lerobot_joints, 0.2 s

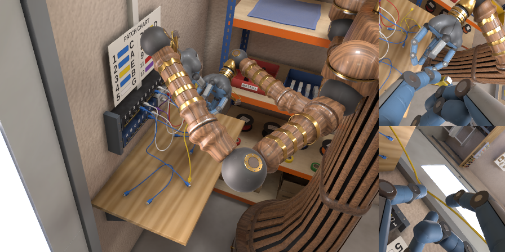R joints -93 74 97 129 -9 -108 -94, 539 223 409, 27 85 -44, 14 42 90, 2, tips 0 -47 179, 22 0 179, 0 -25 113, -22 0 179. L joints 66 86 -65 105 -48 101 -64, 541 279 582, -27 -58 -76, -33 -69 64, 0, tips 0 -21 145, 15 -1 181, 0 24 105, -13 0 181. Torso joints 484. Base. Camera 266 1226 1254, 22 -72 -66, -94 -34 5
{"right_j1.pos": -92.6, "right_j2.pos": 74.4, "right_j3.pos": 97.2, "right_j4.pos": 128.6, "right_j5.pos": -9.3, "right_j6.pos": -108.5, "right_j7.pos": -94.4, "right_grip.pos": 1, "right_thumb_x.pos": 0.0, "right_thumb_y.pos": -47.2, "right_thumb_z.pos": 179.1, "right_index_x.pos": 22.4, "right_index_y.pos": -0.2, "right_index_z.pos": 178.5, "right_middle_x.pos": 0.1, "right_middle_y.pos": -25.4, "right_middle_z.pos": 113.3, "right_ring_x.pos": -22.3, "right_ring_y.pos": -0.4, "right_ring_z.pos": 178.7, "left_j1.pos": 66.3, "left_j2.pos": 85.5, "left_j3.pos": -65.0, "left_j4.pos": 104.9, "left_j5.pos": -48.3, "left_j6.pos": 101.4, "left_j7.pos": -64.2, "left_grip.pos": 0, "left_thumb_x.pos": 0.0, "left_thumb_y.pos": -21.0, "left_thumb_z.pos": 145.4, "left_index_x.pos": 15.0, "left_index_y.pos": -0.5, "left_index_z.pos": 180.7, "left_middle_x.pos": 0.0, "left_middle_y.pos": 24.2, "left_middle_z.pos": 104.9, "left_ring_x.pos": -13.0, "left_ring_y.pos": 0.0, "left_ring_z.pos": 180.9, "t1.pos": 484.2, "forward.pos": 0.0, "left.pos": 0.0, "turn_left.pos": 0.0}

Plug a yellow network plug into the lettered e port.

{"right_j1.pos": -92.5, "right_j2.pos": 74.2, "right_j3.pos": 97.1, "right_j4.pos": 126.0, "right_j5.pos": -9.0, "right_j6.pos": -106.0, "right_j7.pos": -93.8, "right_grip.pos": 1, "right_thumb_x.pos": 0.0, "right_thumb_y.pos": -46.5, "right_thumb_z.pos": 179.0, "right_index_x.pos": 22.8, "right_index_y.pos": -0.2, "right_index_z.pos": 178.7, "right_middle_x.pos": 0.1, "right_middle_y.pos": -25.6, "right_middle_z.pos": 113.5, "right_ring_x.pos": -22.2, "right_ring_y.pos": -0.4, "right_ring_z.pos": 178.5, "left_j1.pos": 66.3, "left_j2.pos": 85.5, "left_j3.pos": -65.0, "left_j4.pos": 104.9, "left_j5.pos": -48.3, "left_j6.pos": 101.4, "left_j7.pos": -64.2, "left_grip.pos": 0, "left_thumb_x.pos": 0.0, "left_thumb_y.pos": -25.9, "left_thumb_z.pos": 139.7, "left_index_x.pos": 0.0, "left_index_y.pos": 0.8, "left_index_z.pos": 172.6, "left_middle_x.pos": 0.0, "left_middle_y.pos": 25.4, "left_middle_z.pos": 111.3, "left_ring_x.pos": 0.6, "left_ring_y.pos": -1.6, "left_ring_z.pos": 173.3, "t1.pos": 484.2, "forward.pos": 0.0, "left.pos": 0.0, "turn_left.pos": 0.0}
